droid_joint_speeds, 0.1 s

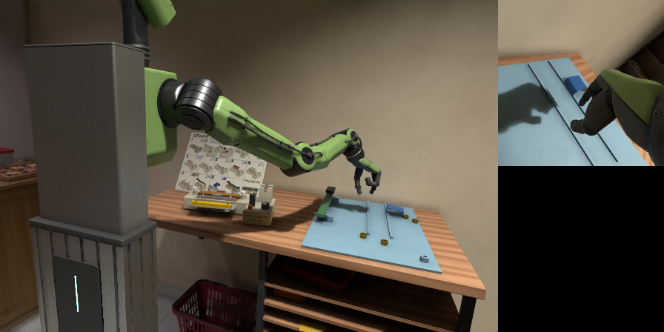R joints 49 38 51 -76 39, 599 -595 930, -2 -2 -100, 45 -89 1, 18, tips 15 23 124, 15 70 125, 6 43 74, -10 40 66. Torso joints 686. Base. Camera -619 -548 1235, 92 33 -20, 34 -94 4

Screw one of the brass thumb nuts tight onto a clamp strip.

[-0.01, 0.00, 0.03, -0.02, 0.00, 0.81, 0.000, 0.000, 0.000, 0.000, 0.000, 0.000, 0.000, 0.000, 0.000, 0.000, 0.000, 0.000, 0.000, 0.297, -0.005, -0.41]
